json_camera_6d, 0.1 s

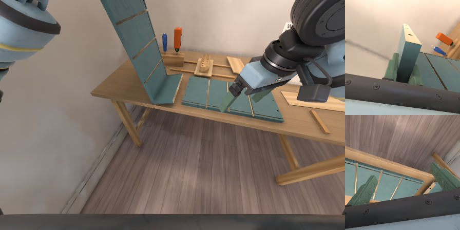R 196 -36 330, -7 51 86, -94 26 -23, 110. L -145 -393 289, 25 -74 62, 25 67 70, 18. Base. Head 0 50. Camera 421, 0 -64 -77
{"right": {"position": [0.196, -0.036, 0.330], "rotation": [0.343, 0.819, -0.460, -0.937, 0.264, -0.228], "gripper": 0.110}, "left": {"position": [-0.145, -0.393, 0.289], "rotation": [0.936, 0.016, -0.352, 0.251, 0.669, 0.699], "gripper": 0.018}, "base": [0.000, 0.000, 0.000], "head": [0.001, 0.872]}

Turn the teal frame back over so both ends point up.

{"right": {"position": [0.197, -0.036, 0.330], "rotation": [0.342, 0.819, -0.460, -0.937, 0.264, -0.228], "gripper": 0.110}, "left": {"position": [-0.196, -0.396, 0.305], "rotation": [0.894, -0.075, -0.442, 0.375, 0.667, 0.644], "gripper": 0.000}, "base": [0.000, 0.000, 0.000], "head": [0.001, 0.873]}
